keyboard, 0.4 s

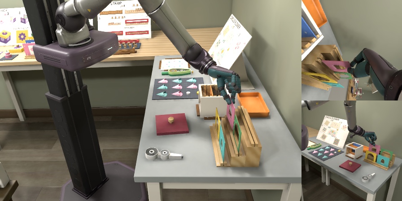R 249 516 845, 4 68 -73, 98 -17 -11, 0, tips 15 38 125, 17 49 125, 6 44 68, -10 40 60, -21 39 55. Base. Camera 669, -4 50 86, 100 8 0

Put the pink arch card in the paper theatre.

> a5 r48 w46 thumb 1 0 -1 middle 0 0 -3 ring 0 1 -2 little -1 1 -3
